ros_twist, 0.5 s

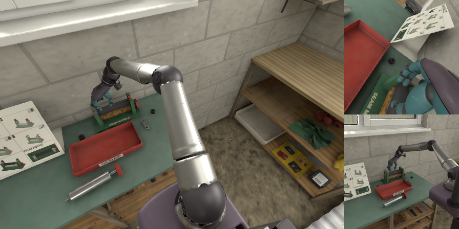R 687 153 157, 0 2 -100, 0 100 2, 37, tips 15 20 124, 24 73 125, 6 73 125, -10 40 66, -22 39 59. Base. Camera 11 117 803, 55 -30 -78, -47 -88 0

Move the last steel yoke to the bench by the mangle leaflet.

twist: {linear: {x: 0.048, y: 0.085, z: 0.019}, angular: {x: 0.00, y: 0.00, z: 0.00}}
gripper: {position: 0.038}
thumb: {thumb_x: 0.000, thumb_y: 0.000, thumb_z: 0.000}
index: {index_x: 0.000, index_y: 0.000, index_z: 0.000}
middle: {middle_x: 0.000, middle_y: 0.000, middle_z: 0.000}
ring: {ring_x: 0.000, ring_y: 0.000, ring_z: 0.000}
little: {little_x: 0.000, little_y: 0.000, little_z: 0.000}
cmd_vel: {linear: {x: 0.000, y: 0.000}, angular: {z: 0.000}}
